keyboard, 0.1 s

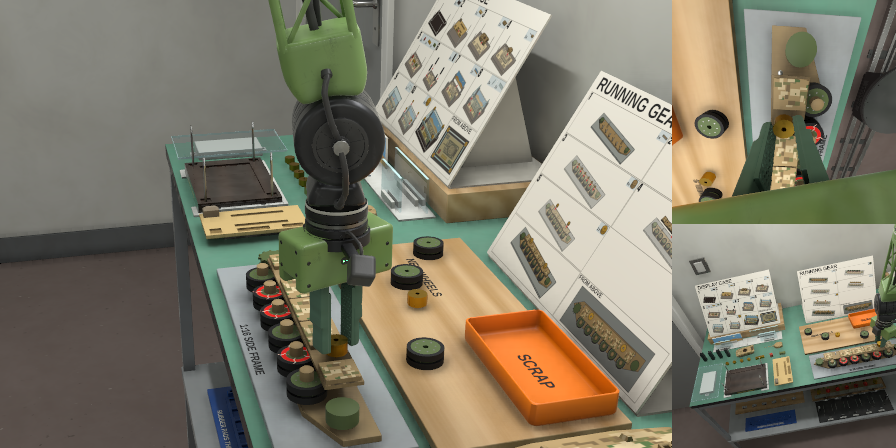R 2 520 898, 0 100 0, -85 0 -53, 24. Base. Camera 580, 0 39 92, 100 0 0

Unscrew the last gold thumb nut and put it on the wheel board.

> r1 q9 x24
